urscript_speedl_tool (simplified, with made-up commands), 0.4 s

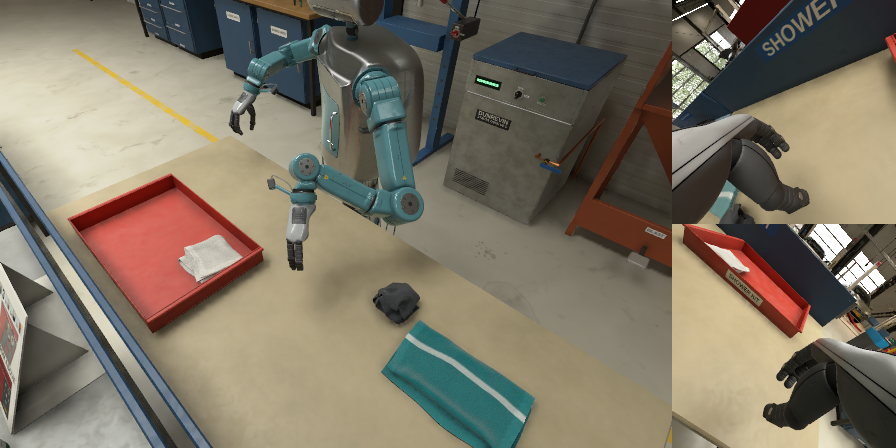R -344 723 1345, 0 100 0, -74 0 -67, 35, tips 15 22 124, 21 72 126, 4 72 125. L -94 714 672, -1 100 -2, 3 2 100, 57, tips 15 -11 125, 21 -83 126, 4 -83 125. Base. Camera 1675, 0 67 74, 100 -1 0

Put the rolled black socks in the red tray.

right: speedl(in_tool([0.000, 0.000, 0.000, 0.00, 0.00, 0.00]), a=5)
right: rq_move(161)
right: set_thumb([0.000, 0.000, 0.000])
right: set_index([0.000, 0.000, 0.000])
right: set_middle([0.000, 0.000, 0.000])
left: speedl(in_tool([-0.271, -0.028, 0.012, 0.09, -0.06, -0.78]), a=5)
left: rq_move(30)
left: set_thumb([0.000, 0.035, 0.000])
left: set_index([0.000, -0.034, 0.000])
left: set_middle([0.000, -0.034, 0.000])
set_base([0.000, 0.000, 0.000])
